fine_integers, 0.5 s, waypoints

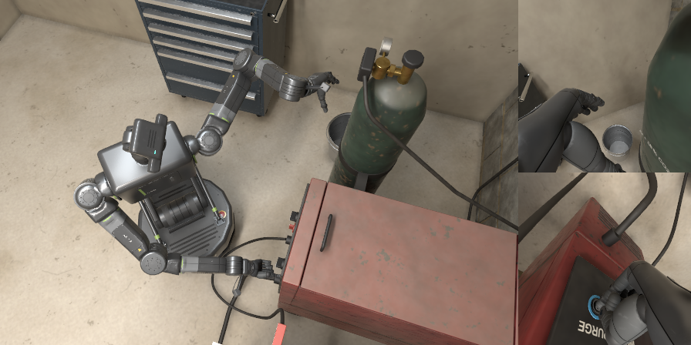R 556 271 582, 54 83 -14, -25 0 -97, 0, tips 21 44 80, 17 49 125, 6 43 74, -10 41 66, -23 39 60. L 167 677 1104, 29 43 -86, 66 -74 -15, 96, tips 15 12 123, 21 -106 124, 4 -106 125, -13 -107 122, -28 -103 103. Camera 803 91 2205, -40 18 -90, 46 89 -2
55601,27085,58212,-15905,6586,-2769,0,2124,4446,8044,1704,4858,12477,629,4337,7437,-1029,4058,6623,-2264,3906,6012,16664,67693,110362,-25909,-9362,-6156,9600,1501,1218,12280,2144,-10612,12408,405,-10639,12535,-1265,-10690,12204,-2795,-10303,10299

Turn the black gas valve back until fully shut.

49625,21341,61404,-15869,6593,-2795,0,2120,4462,8044,1637,4967,12514,623,4321,7471,-1027,4059,6613,-2217,3876,6026,16778,67612,110370,-25909,-9361,-6141,9600,1532,1221,12317,2137,-10612,12422,411,-10650,12556,-1260,-10709,12199,-2817,-10455,10254
